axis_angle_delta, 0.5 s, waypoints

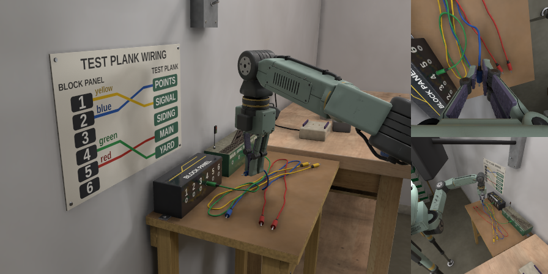R 691 139 973, 1 0 -100, -93 36 -1, 10. Base. Camera 409 970 1304, 43 -86 -28, -90 -44 0

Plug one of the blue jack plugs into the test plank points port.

position: -0.6 -16.7 1.6; rotation: 0.00 0.00 -1.00 31.9; gripper: 0.0
base: 0.0 0.0 0.0
